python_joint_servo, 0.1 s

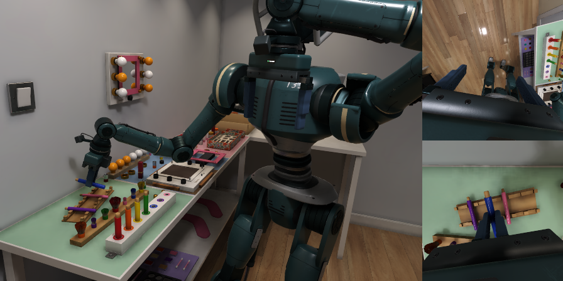R joints 18 29 13 90 16 -100 34, 468 -493 90, 20 -20 -96, -75 -66 -2, 12. L joints 133 43 -102 107 -55 98 -117, 379 173 438, 0 0 -100, 0 -100 0, 110. Torso joints 457. Base. Camera 894 518 556, -68 -68 -27, -71 70 5
right.servo_j([0.317, 0.509, 0.223, 1.575, 0.274, -1.743, 0.590])
right.gripper.move(0.012)
left.servo_j([2.320, 0.754, -1.788, 1.860, -0.968, 1.715, -2.050])
left.gripper.move(0.110)
torso.move(0.457)
base.move(0.000, 0.000, 0.000)

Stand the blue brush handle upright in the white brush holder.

right.servo_j([0.233, 0.495, 0.203, 1.788, 0.176, -1.745, 0.673])
right.gripper.move(0.000)
